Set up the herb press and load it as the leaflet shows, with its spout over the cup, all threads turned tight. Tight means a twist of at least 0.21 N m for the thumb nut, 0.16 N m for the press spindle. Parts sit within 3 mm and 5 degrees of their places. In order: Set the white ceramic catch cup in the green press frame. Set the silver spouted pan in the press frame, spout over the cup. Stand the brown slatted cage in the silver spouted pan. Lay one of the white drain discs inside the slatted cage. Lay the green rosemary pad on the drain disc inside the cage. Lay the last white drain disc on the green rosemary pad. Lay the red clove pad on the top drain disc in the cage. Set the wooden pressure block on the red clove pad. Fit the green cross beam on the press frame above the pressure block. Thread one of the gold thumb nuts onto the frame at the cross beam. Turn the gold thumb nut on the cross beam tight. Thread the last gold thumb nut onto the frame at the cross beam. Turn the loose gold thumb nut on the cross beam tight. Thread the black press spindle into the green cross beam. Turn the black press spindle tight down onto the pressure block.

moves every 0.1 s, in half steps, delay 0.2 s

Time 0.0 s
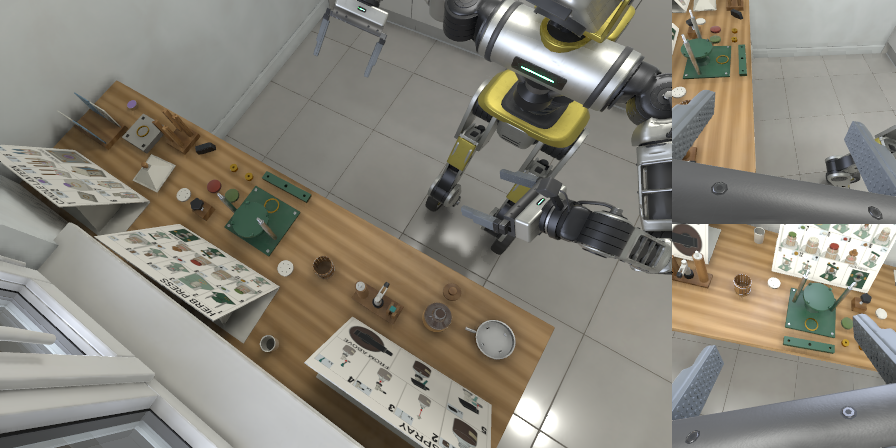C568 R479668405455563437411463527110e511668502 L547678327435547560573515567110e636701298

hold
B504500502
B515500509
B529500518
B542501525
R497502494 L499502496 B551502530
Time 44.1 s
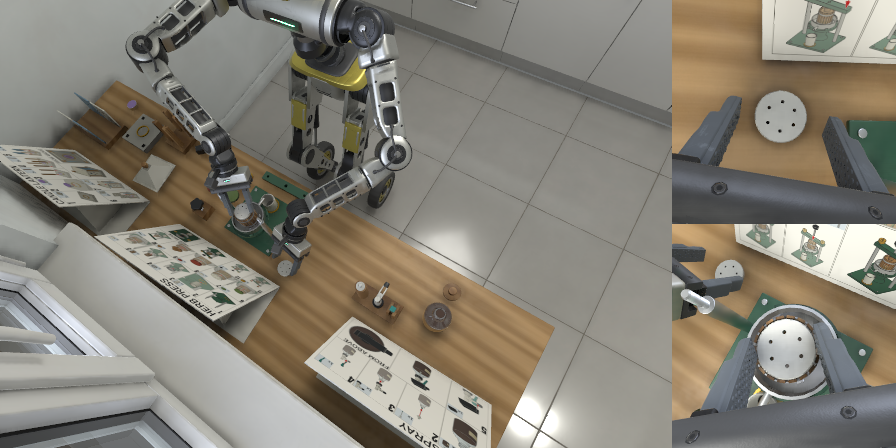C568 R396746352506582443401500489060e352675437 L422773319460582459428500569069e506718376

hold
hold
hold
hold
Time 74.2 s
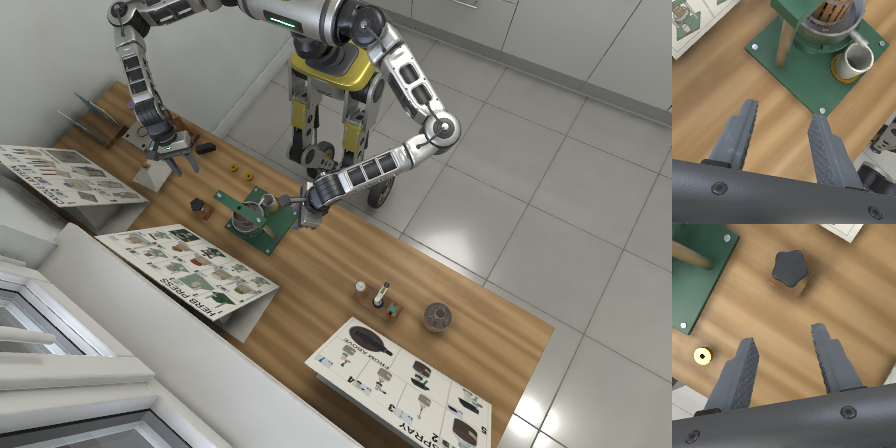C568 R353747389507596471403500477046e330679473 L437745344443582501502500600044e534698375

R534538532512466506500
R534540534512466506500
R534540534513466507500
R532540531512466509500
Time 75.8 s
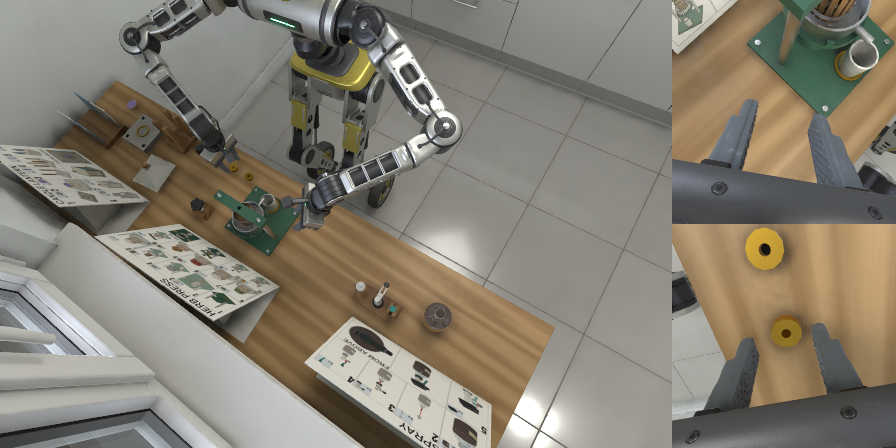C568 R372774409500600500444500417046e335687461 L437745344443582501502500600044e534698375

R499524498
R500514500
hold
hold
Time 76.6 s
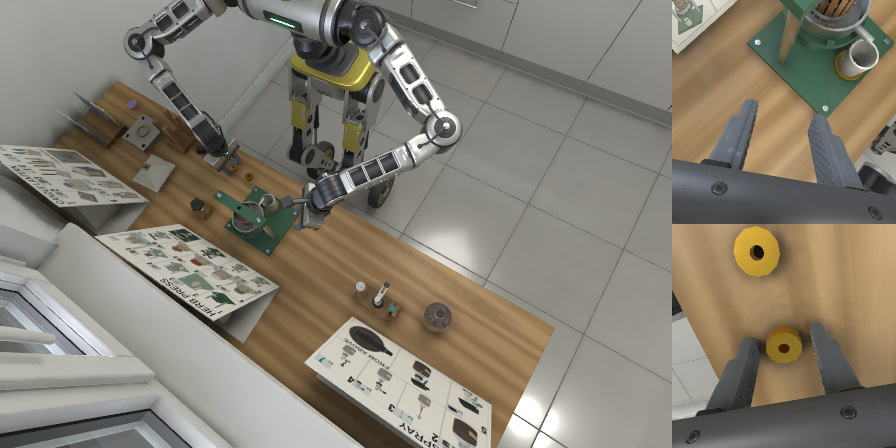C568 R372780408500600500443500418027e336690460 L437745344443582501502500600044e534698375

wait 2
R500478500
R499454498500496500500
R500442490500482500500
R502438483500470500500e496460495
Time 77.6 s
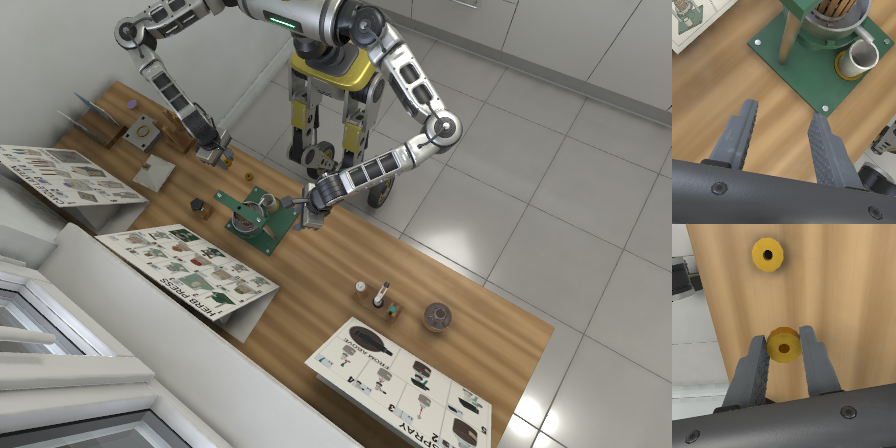C568 R373763404500600500464500407027e336680459 L437745344443582501502500600044e534698375

R506450452500464500500
R508452451500464500500
R508454451500464500500
R508456448498464501500
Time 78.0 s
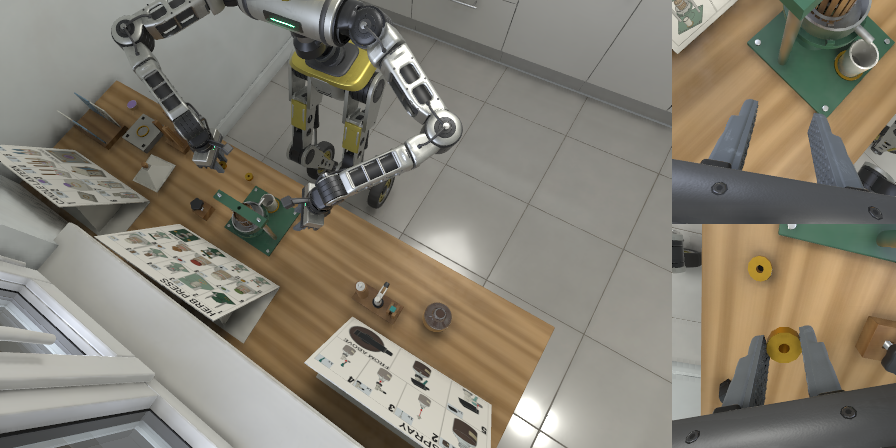C568 R374751394500600500491500400027e339675452 L437745344443582501502500600044e534698375

R507458447498462501500
R509460446500462500500
R507460444500464500500
R507462444500464500500
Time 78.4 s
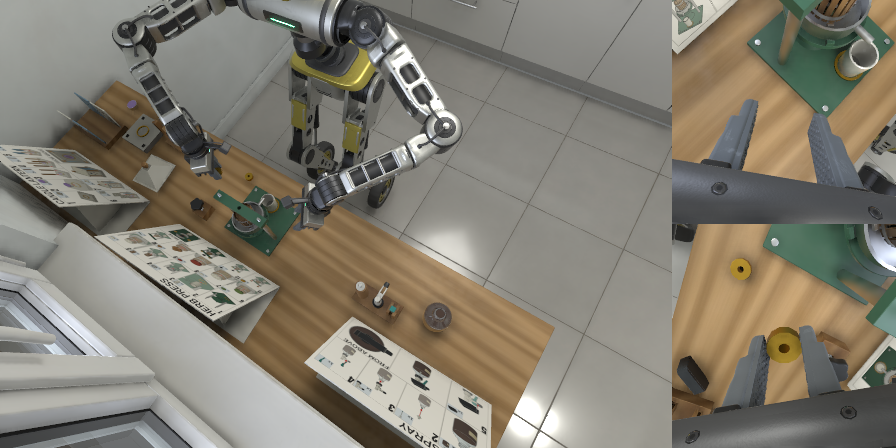C568 R376742382500600500520500402027e345672444 L437745344443582501502500600044e534698375

R509464443500464500500
R509470443498464501500
R508482451498468501500
R505494461500476500500
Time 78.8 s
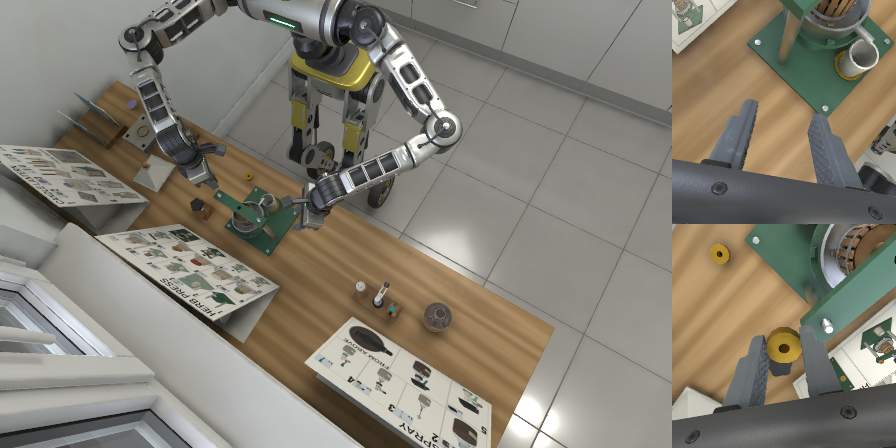C568 R378734370500600500546500411027e354670436 L437745344443582501502500600044e534698375

R501502479500488500500
R501502494498496501500
hold
R500498500500500500500
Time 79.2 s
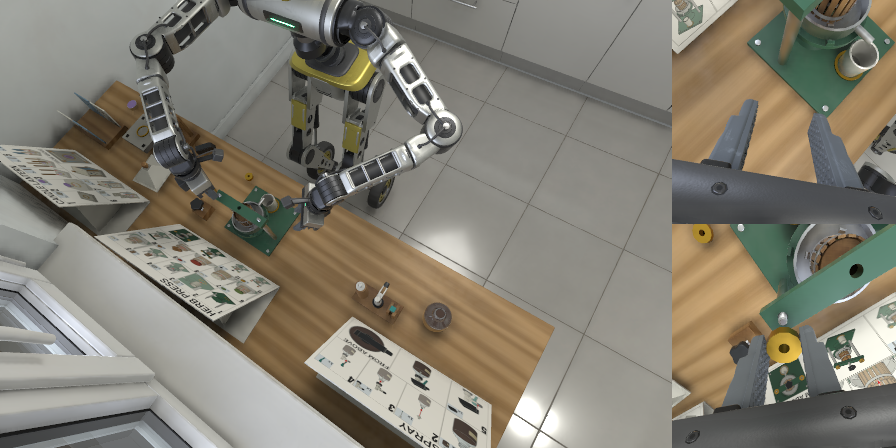C568 R379732363500600500558500419027e359671432 L437745344443582501502500600044e534698375

R500500500
R501502502
R505508504
R510514507
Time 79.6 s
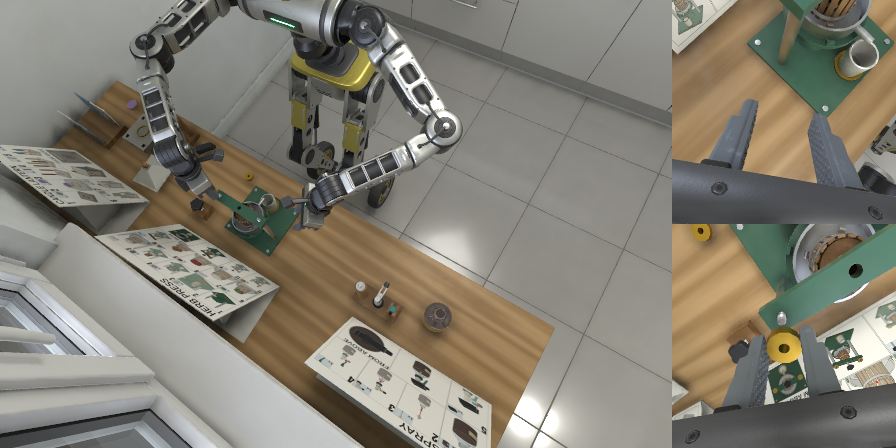C568 R379732363500600500558500419027e359671432 L437745344443582501502500600044e534698375

R510518507
R505520504
R501518502
R500514500
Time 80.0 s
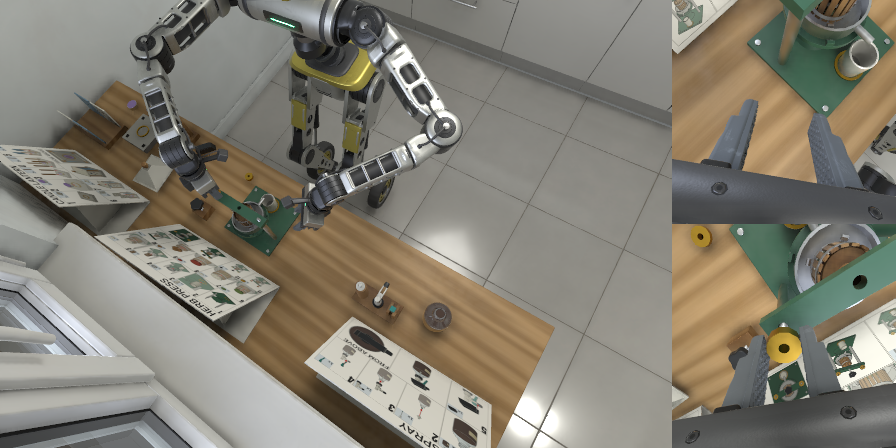C568 R381736364500600500558500419027e358673432 L437745344443582501502500600044e534698375

R500508500
hold
hold
R500504500500546500500
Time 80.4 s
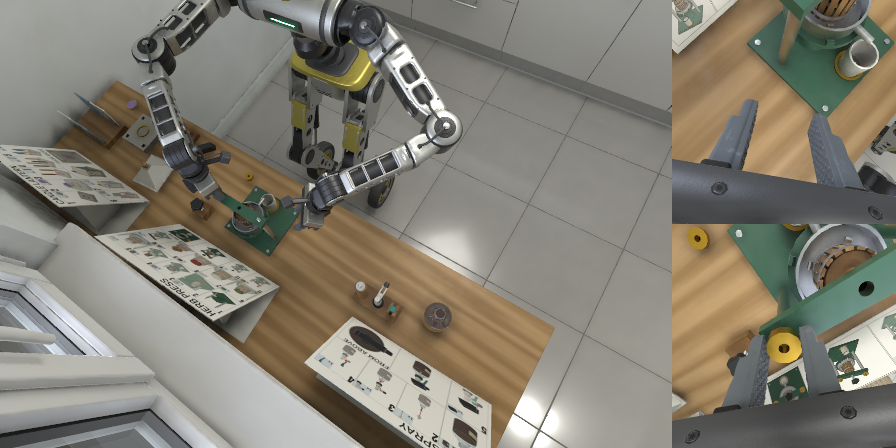C568 R381738364500600500558500419027e359674432 L438745344443582501502500600044e534698375

R500504500500592500500
R500504500500608500500
R500502500500612500500e502492499
R500502500500612500500
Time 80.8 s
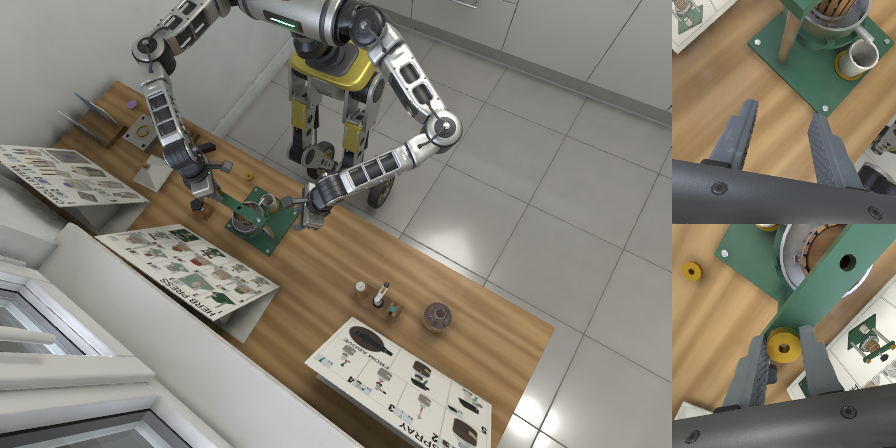C568 R381738364500600500498500400027e359673432 L438745344443582501502500600044e534698375

R500502500500610500500
R500502500500610500500
R500502500500610500500
R500502500500610500500
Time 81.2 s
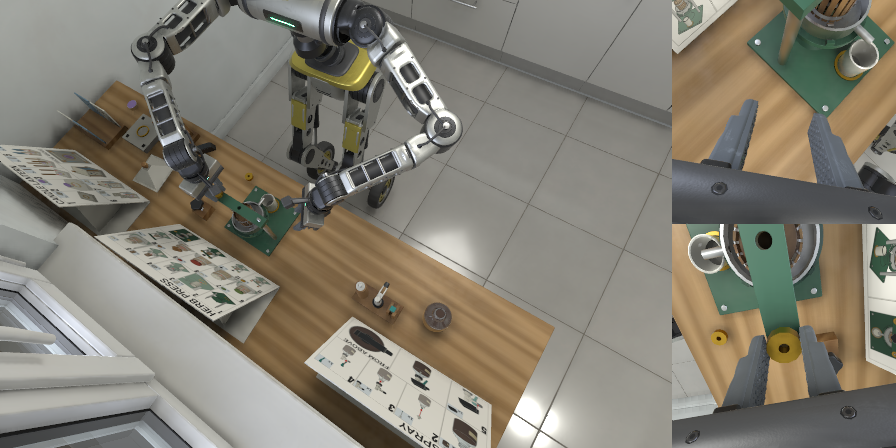C568 R381738364500600500431500428027e359672432 L437745344443582501502500600044e534697375

R500502500500610500500
R500502500500610500500e505488496
R500502500500608500500
R500502500500608500500
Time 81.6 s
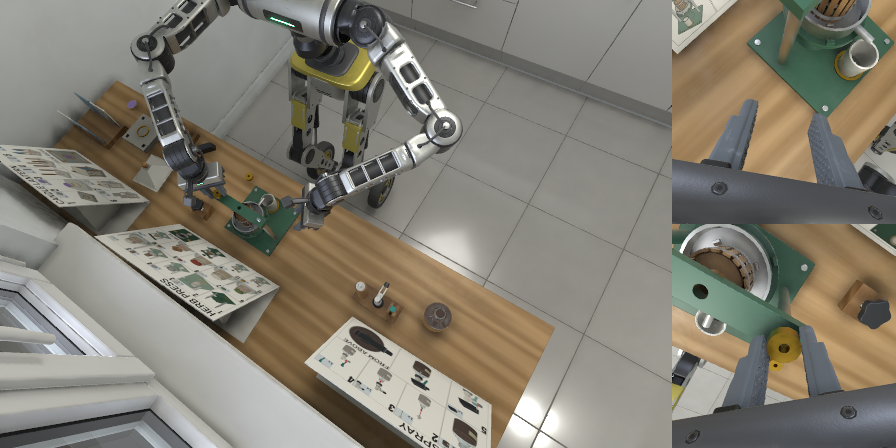C568 R381738364500600500400500503027e359670432 L437745344443582501502500600044e534698375

R500502500500610500500
R500502500500610500500
R500502500500610500500
R500502500500610500500
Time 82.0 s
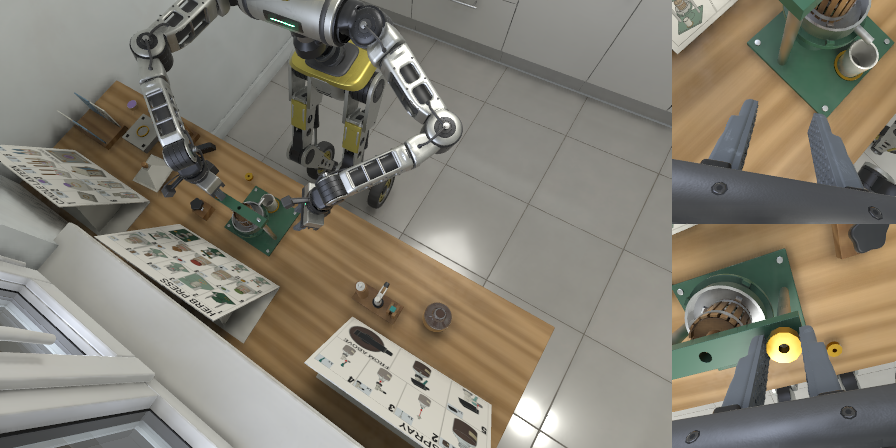C568 R380738364500600500435500576027e360669431 L437745344443582501502500600044e534698375

R500502500500610500500
R500502500500610500500
R500502500500610500500
R500502500500610500500
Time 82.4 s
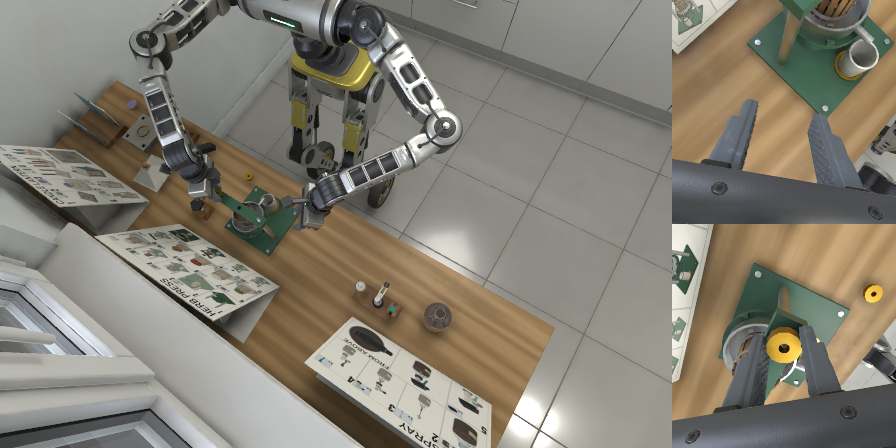C568 R380738364500600500513500599027e360668431 L437745344443582501502500600044e534698375

R500500500500602500500
R500500500500564500500
R500502500500516500510
R500502500500458500509
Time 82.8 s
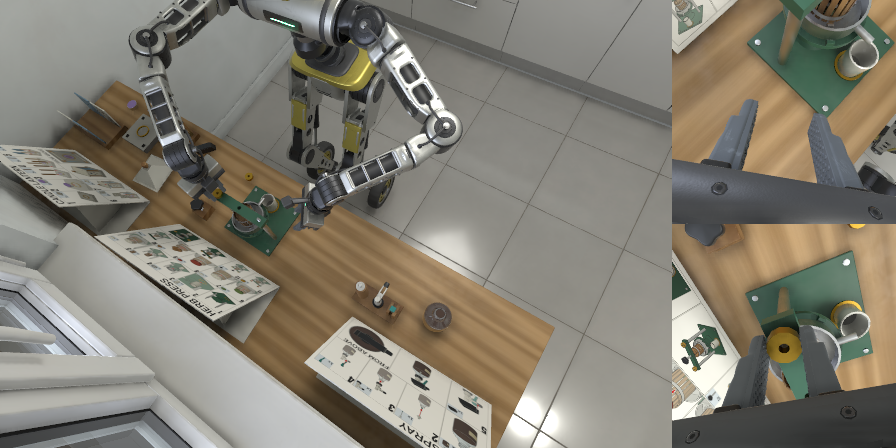C568 R380738364500600500573500568027e361666431 L437745344443582501502500600044e534698375

R500502500500412500500
R499500498500394500500
R500498500500392500500
R500498500500390500500
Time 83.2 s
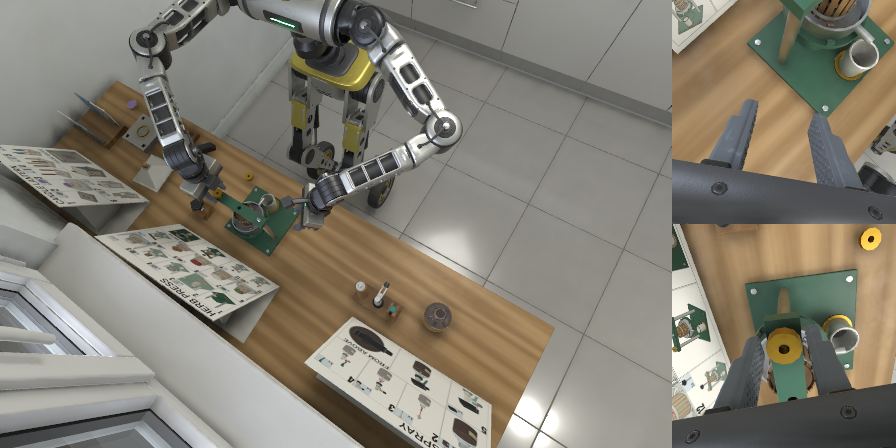C568 R380738364500600500528500596036e360668431 L437745344443582501502500600044e534698375

R500500500500390500500
R500502500500390500500
R502500499499390498500e498500501
R500500500500392500500
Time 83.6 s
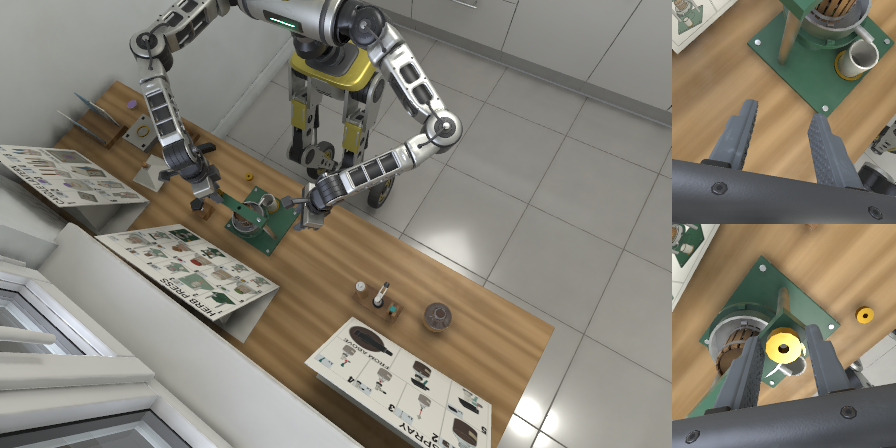C568 R380738364500600500448500585036e360670432 L437745344443582501502500600044e534698375

R500500500500392500500
R503500500500390500500
R500500500500390500500
R500500500500390500500
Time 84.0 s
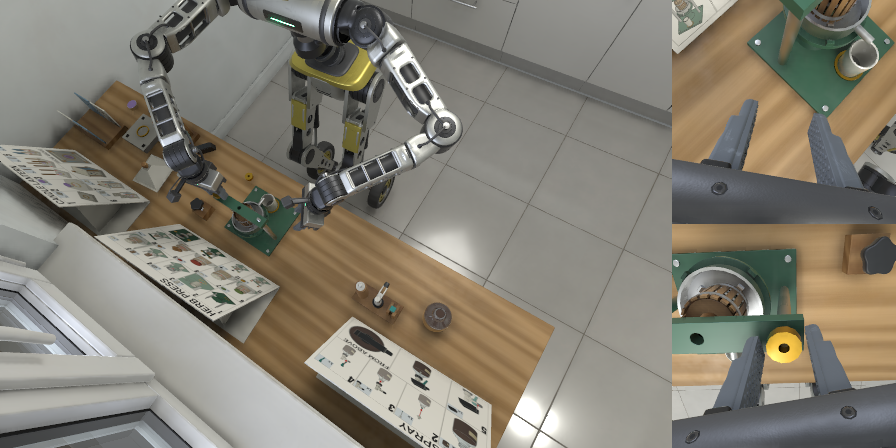C568 R381738364500600500400500508036e359670432 L437745344443582501502500600044e534697375

R500500500500390500500
R500500500500390500500
R500500500499392498500
R500500500500392500500
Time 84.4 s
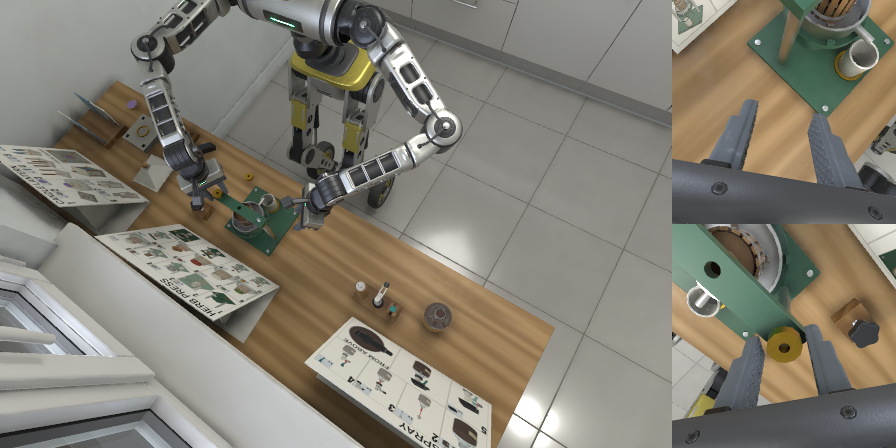C568 R381738364500600500420500440036e359672432 L437745344443582501502500600044e534697375

R498500501500390500500
R500500500500390500500
R500500500500390500500
R500500500500390500500
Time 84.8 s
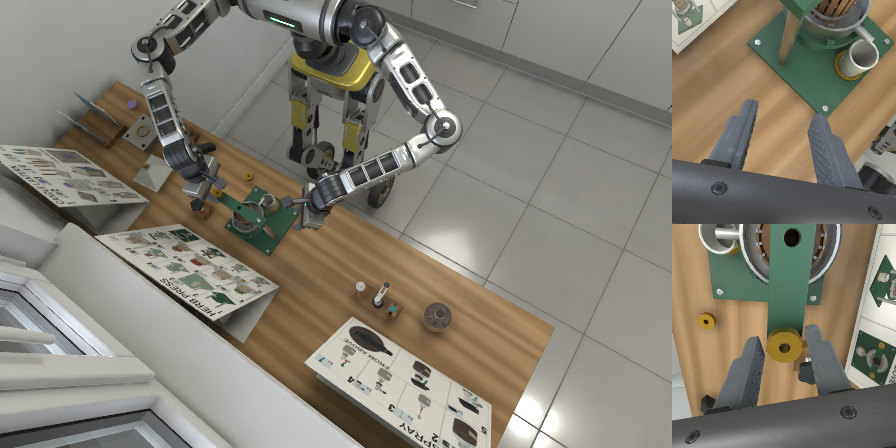C568 R381738364500600500501500400036e359673432 L437745344443582501502500600044e534697375

R500500500500392500500
R500500500500392500500
R500500500500390500500
R500500500500390500500
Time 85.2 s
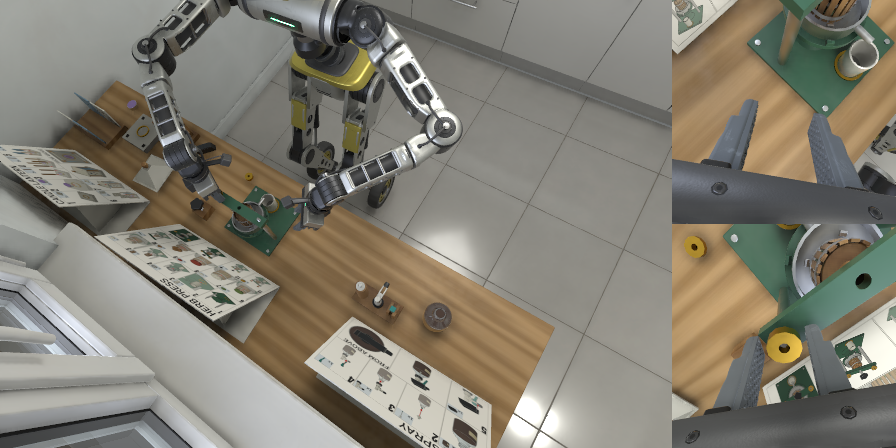C568 R381738364500600500568500426036e358674432 L437745344443582501502500600044e534697375

R500500500500398500483
R500500500500436500500
R500500500500476500500
hold
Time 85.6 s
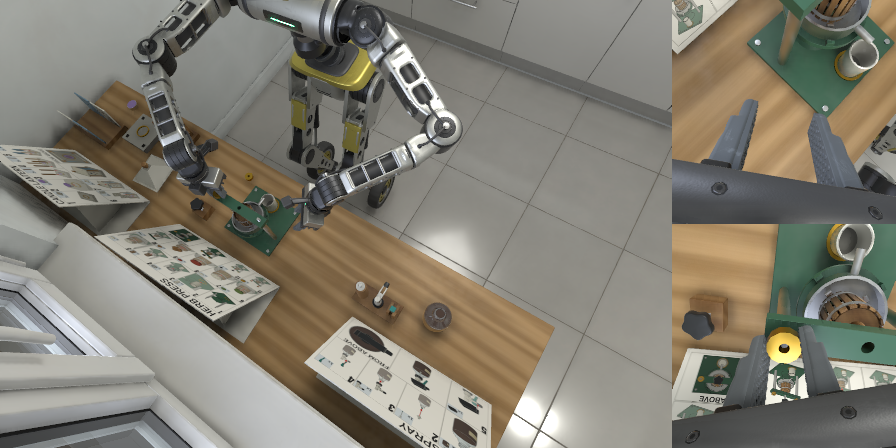C568 R381738364500600500599500488026e358675432 L437745344443582501502500600044e534697375

hold
R500500500500546500490e502492499 Le500502500
R500500500500592500500
R500500500500608500500
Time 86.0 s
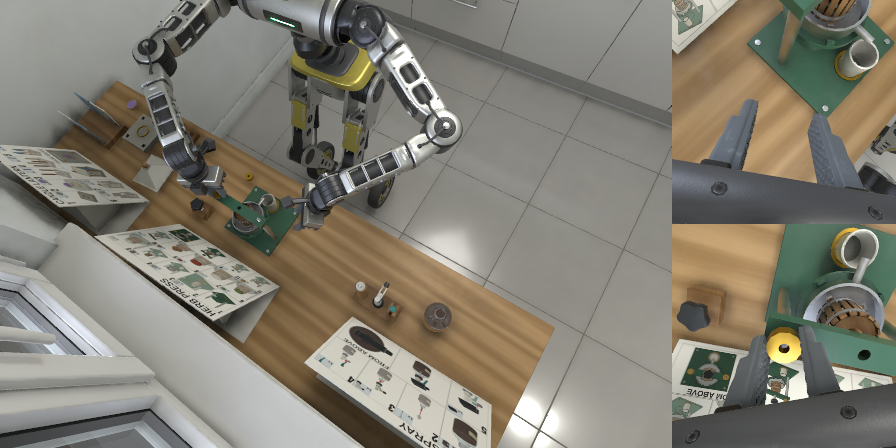C568 R381738364500600500594500465025e358674432 L437745344443582501502500600044e534698375

R500500500500610500500
R500500500500610500500
R500500500500610500500
R500500500500610500500
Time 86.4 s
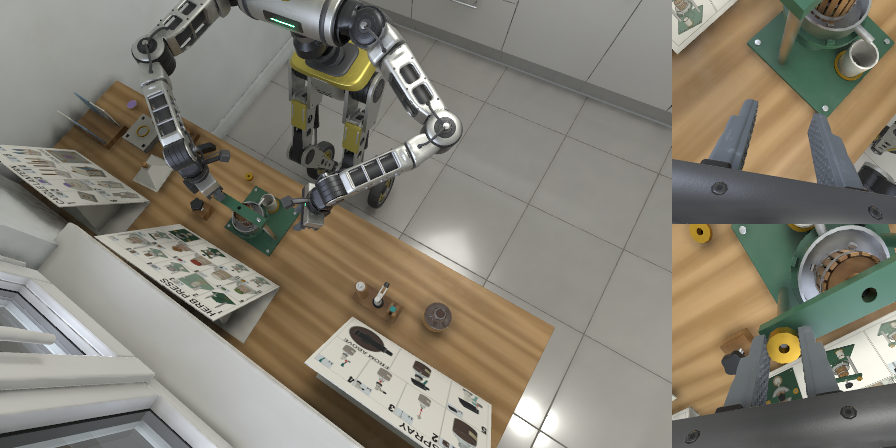C568 R381738364500600500547500412025e359673432 L437745344443582501502500600044e534698375

R500500500500610500500
R500500500500610500500
R498500501500610500500
R498500501500610500500e502490499
